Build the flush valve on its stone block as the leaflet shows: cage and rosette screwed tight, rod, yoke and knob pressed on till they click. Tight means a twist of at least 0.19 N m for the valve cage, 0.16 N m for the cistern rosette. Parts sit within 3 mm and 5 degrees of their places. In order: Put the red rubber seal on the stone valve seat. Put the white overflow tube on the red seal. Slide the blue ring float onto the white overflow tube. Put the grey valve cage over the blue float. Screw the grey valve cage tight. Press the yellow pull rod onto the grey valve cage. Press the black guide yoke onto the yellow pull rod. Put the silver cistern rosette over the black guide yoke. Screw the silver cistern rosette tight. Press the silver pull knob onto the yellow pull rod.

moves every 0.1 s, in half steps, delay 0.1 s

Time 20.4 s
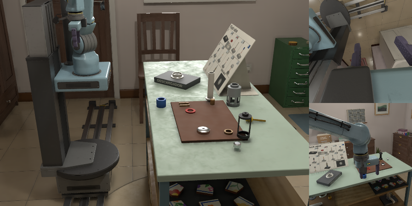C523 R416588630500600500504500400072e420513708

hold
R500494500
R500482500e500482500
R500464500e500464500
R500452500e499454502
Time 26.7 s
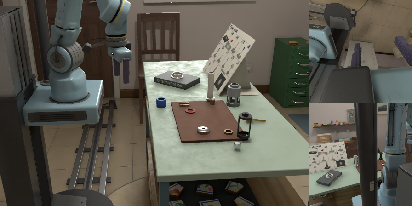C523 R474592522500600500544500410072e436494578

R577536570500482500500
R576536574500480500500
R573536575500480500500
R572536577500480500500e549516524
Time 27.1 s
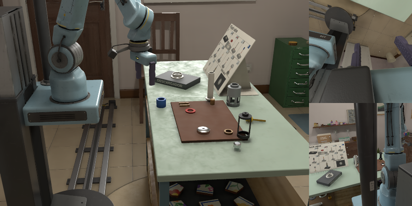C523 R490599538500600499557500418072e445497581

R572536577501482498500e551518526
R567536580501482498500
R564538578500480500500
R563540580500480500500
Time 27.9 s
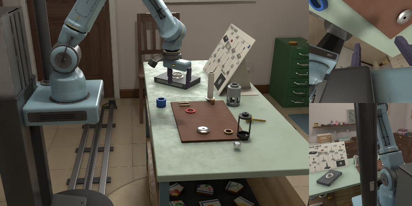C523 R519617573500600500579500439072e467507593

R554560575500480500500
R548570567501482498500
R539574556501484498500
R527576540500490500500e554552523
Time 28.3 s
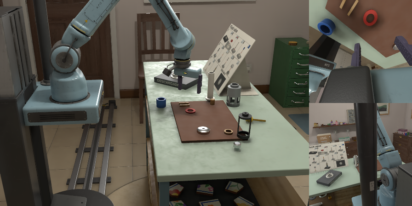C523 R529632588500600500587500451072e480517599

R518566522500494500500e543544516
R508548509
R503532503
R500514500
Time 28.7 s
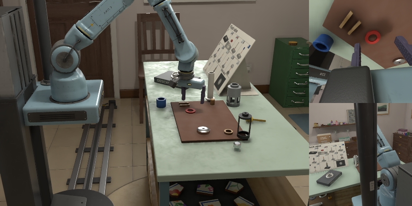C523 R532643591499600500588500453072e487525601

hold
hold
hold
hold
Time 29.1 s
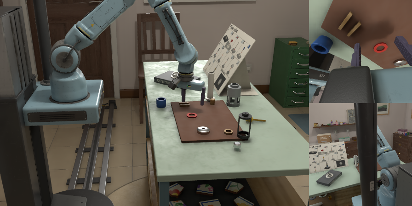C523 R532643591500600500588500453072e487525601

hold
hold
R502500482500510500500
R504500461500522500500
R505498445500530500500
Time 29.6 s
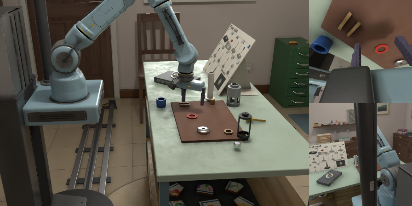C523 R532643588500600500586500449072e487525599

R504498440500532500500
R502498453500524500500
R503500471500516500500
R502500488
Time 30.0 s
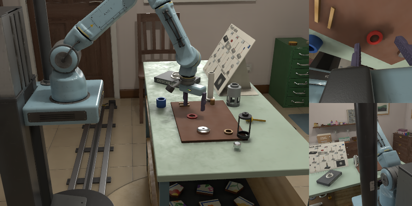C523 R533643578500600500574500433072e488526595

R501500496
hold
hold
R500500500
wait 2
R499512496500500500485
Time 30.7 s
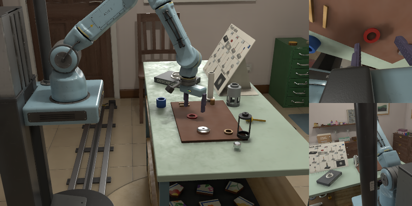C523 R533643577500600500573500431072e488526594

R499526491
R500536492
R502536494
R503526497
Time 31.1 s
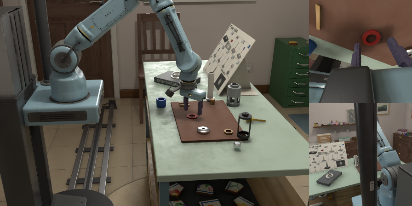C523 R533649575500600500573500431057e492530592

R503516497
hold
R501502498
hold
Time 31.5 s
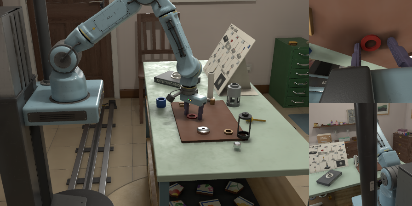C523 R534652574500600500573500431057e493532592

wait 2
R500500500501502498483
hold
R500500500500500500500
hold
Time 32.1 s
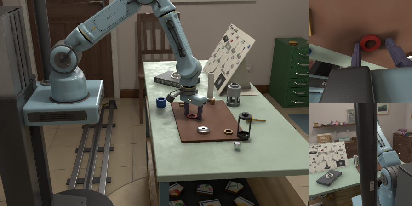C523 R534652574501600500572500431043e493532591

hold
hold
hold
hold
R500484500
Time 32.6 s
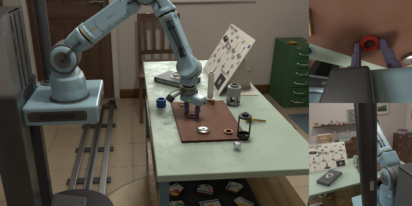C523 R534652574500600500572500431041e493532591

R499468502
R497462516500496500500e481476521
R498466535500492500500
R497472564500488500500
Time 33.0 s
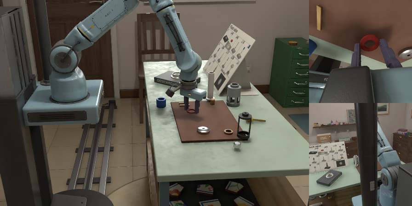C523 R533645578500600500574500433041e489527595

R494476586500482500500
R492482600500478500500
R491486602500478500500
R493488605500478500500
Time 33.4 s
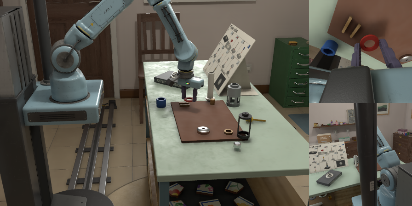C523 R532640598501600500583499444041e484523606

R491492608499478502500
R493494605499478502500e480502563
R493494605500478500500e480504563
R492496606500478500500e480506557
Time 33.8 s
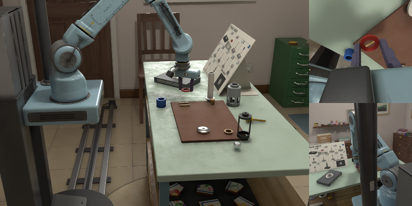C523 R530639621500600500591500459041e480523620

R493496605500478500500e481508553
R492498606502476501500e481510553
R492496606502478501500e483512553
R493496605500478500500e484516552
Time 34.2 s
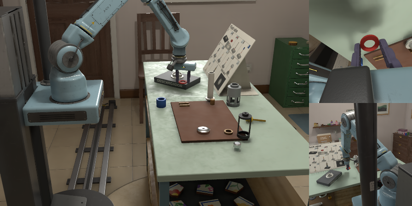C523 R528638644500600500597500475041e476525632

R493496605501478498500
R493498603501478498500
R493498603500478500500
R494502601500480500500
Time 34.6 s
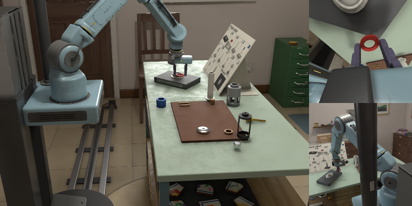C523 R527637667500600500600500492041e473530642

R494502594500482500500
R494504574500484500500
R497504558500486500500
R499508535
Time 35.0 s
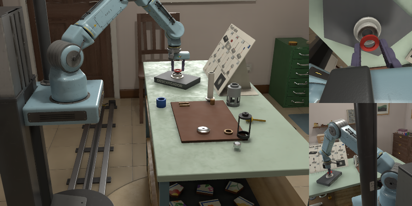C523 R526638684500600500600500504041e472536650

R498508518502498501500
R500506506
hold
hold
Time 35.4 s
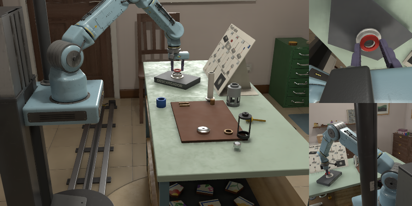C523 R526639686500600500600500505041e472538651

hold
hold
R499502489498498499500
R500504481
R499506483
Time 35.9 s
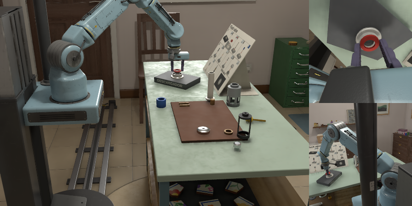C523 R526639684500600500600500506041e472537650

R499510489
R499508496
R501504498
hold
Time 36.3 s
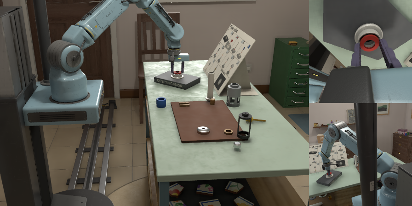C523 R526641683500600500600500506041e473537649

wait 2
R500502500
R500504500
R500506500
R500506500
R500508500
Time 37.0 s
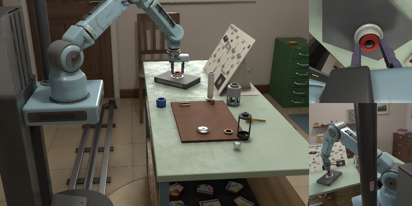C523 R526642683500600500600500506041e473538650

R500500500
hold
hold
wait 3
R499500502500500500509
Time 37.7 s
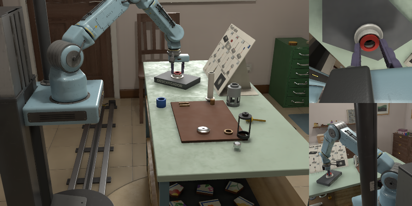C523 R526642683500600500600500506041e473537650

hold
hold
hold
hold
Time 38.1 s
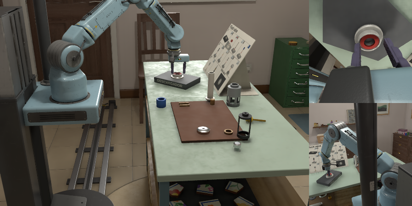C523 R526642683500600499600500506050e473538650

hold
R498488499
R497472497
R502452486500506500500
R511440470500512500500
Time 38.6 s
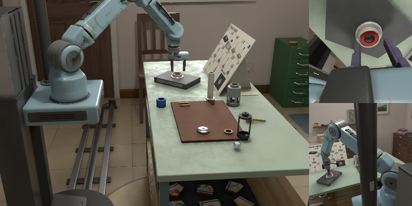C523 R526634681500600500600500503050e472534648

R527436446500522500500
R537446428500530500500
R545456416500536500500
R547462410500538500500
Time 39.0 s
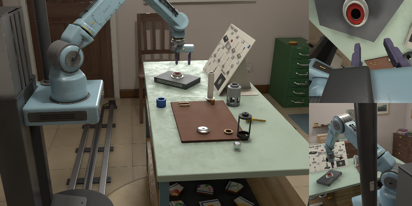C523 R533624667501600500599499484050e472526639

R548470406500538500500
R547476408500538500500e516494467
R547478408500540500500
R547478408500540500500
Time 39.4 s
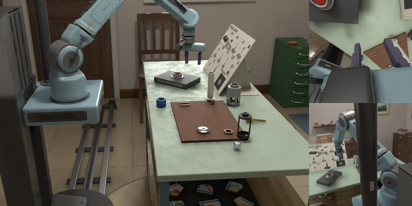C523 R544617645501600500588500452050e475524631

R551478405500538500500
R547480408500538500500
R544482411500538500500
R543486417500534500500
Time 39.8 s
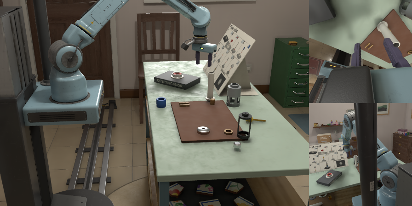C523 R553613627501600500573500432050e480525623

R536490432500528500500
R526496449500522500500
R516500469500514500500
R510504482500506500500
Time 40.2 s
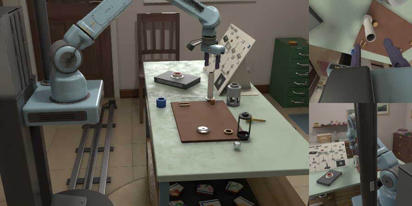C523 R559612616500600500560500420050e485527618

R504506495500502500500
hold
hold
hold
hold
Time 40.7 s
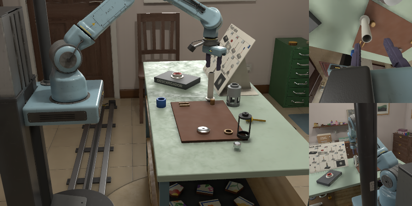C523 R560613615500600500560500420050e485528617

R500516500500500500494
R497532501e509514511
R497546501
R499550502
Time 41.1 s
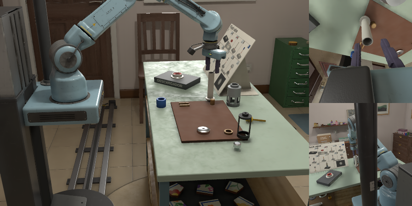C523 R559619615500600500560500420044e487530619

R500550500
R501546498
R501532498
R503518497
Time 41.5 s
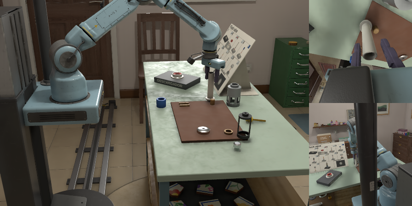C523 R559628615500600500560500420044e490535619

R503506497
hold
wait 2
R500500500500500500473
hold
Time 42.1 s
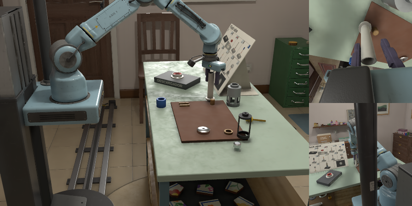C523 R560629614500600500560500420044e490535619

hold
hold
hold
hold
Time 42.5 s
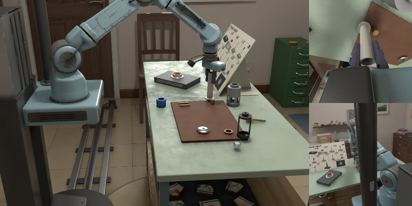C523 R560629614500600500560500420025e490535619

hold
hold
R500484500
R499466502
R493456515500496500500
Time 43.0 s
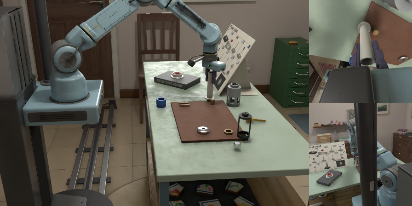C523 R560626614500600500560500420025e489533619

R484456533499492502500
R472464556499486502500
R462470574500480500500
R456478587500476500500
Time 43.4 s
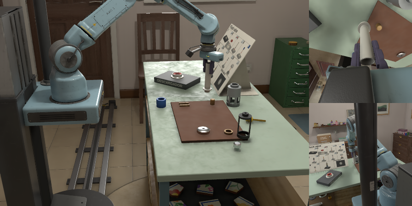C523 R555618623500600500566500425025e483527623

R454484593500476500500e460480542
R454488593500476500500e462486543
R455492591500476500500e465488537
R455492591500476500500e468490534
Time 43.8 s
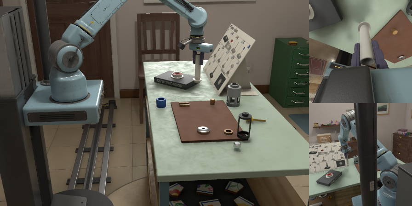C523 R546615643500600500578500438025e475524631

R453494592500476500500e468494534
R456496587500478500500e471498533
R461496580500480500500e475500532
R467500567502482501500
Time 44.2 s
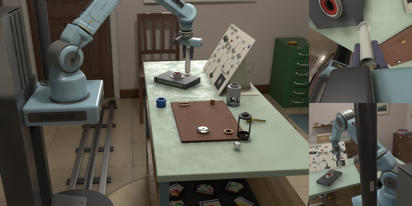C523 R536614662500600500588500452025e468523639

R473504552502486501500
R484508531500492500500
R493510515500496500500
R498508508
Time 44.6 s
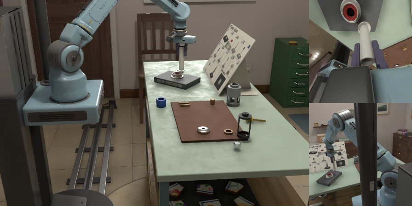C523 R531615672500600500592500460025e467524642

R499502502
hold
hold
hold
R496500513
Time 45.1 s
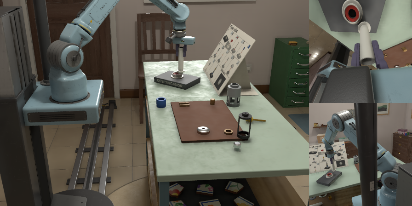C523 R531616672500600501592500460025e467524642

R493500529
R489500543
R488502546
R489508541
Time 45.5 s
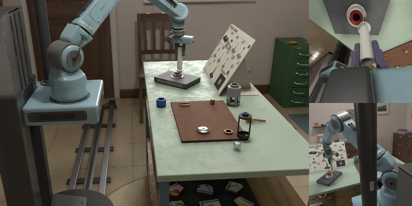C523 R529615679500600501592500460025e466526646

R493514529
R497516516
R498514506
R498510499
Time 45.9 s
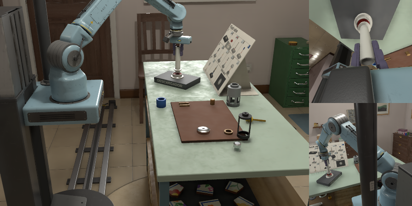C523 R528618684500600501592500460025e466529648

hold
R500500500
hold
hold
hold
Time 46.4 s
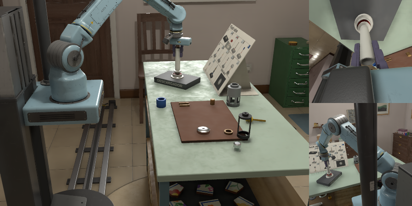C523 R528619684500600501592500460025e466529648

R500502500
R500504500
R500506500
R500508500
R500508500
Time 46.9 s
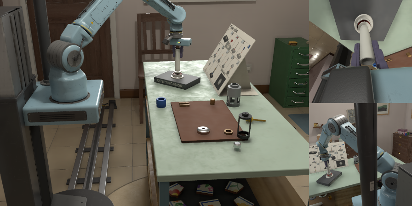C523 R528620684500600501592500460025e466529648

R500508500
R500508500
R500510500
R500510500
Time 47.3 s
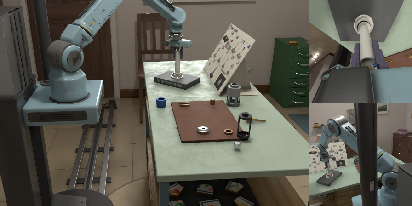C523 R528622684500600501592500460025e467530649

R500510500
R499508502
R500500500
hold
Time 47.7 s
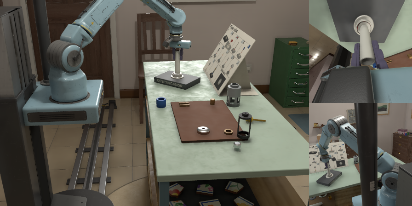C523 R528623684500600500592500460025e467530649

hold
hold
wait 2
R499500502500500500515
hold
